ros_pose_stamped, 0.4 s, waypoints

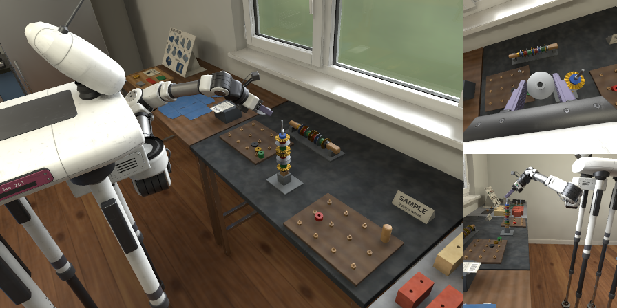R 715 93 312, 71 5 -71, 6 -100 -1, 52. Base. Camera 167 -838 902, 31 75 -58, 88 -47 -13
pose: {position: {x: 0.7152, y: 0.0929, z: 0.3124}, orientation: {x: -0.923, y: -0.027, z: -0.384, w: 0.014}}
gripper: {position: 0.0518}
base: {forward: 0.0000, left: 0.0000, turn_left: 0.000}

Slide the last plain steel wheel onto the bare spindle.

pose: {position: {x: 0.7340, y: 0.0059, z: 0.3170}, orientation: {x: -0.924, y: -0.006, z: -0.382, w: 0.007}}
gripper: {position: 0.0481}
base: {forward: 0.0000, left: -0.0002, turn_left: 0.000}
